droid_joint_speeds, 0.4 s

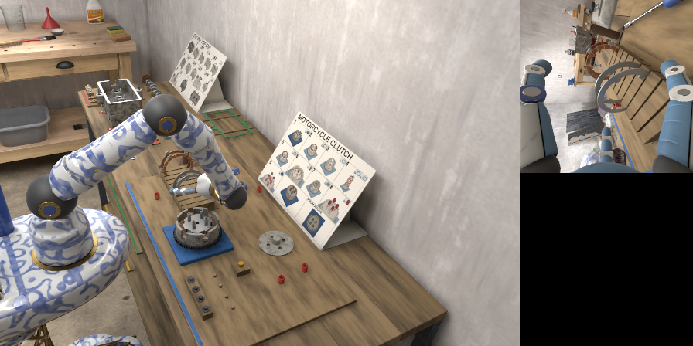R joints 21 48 4 106 66 78 43, 497 104 120, 2 95 -32, -28 -30 -91, 142, tips 0 -88 143, 76 44 143, -76 44 143. Torso joints 534. Base. Camera -36 -923 919, 51 66 -56, 82 -57 7

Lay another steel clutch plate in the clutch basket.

[-0.05, 0.06, 0.05, 0.03, 0.09, -0.10, -0.07, 0.00, 0.000, 0.000, 0.000, 0.000, 0.000, 0.000, 0.000, 0.000, 0.000, 0.000, 0.000, 0.000, 0.000]
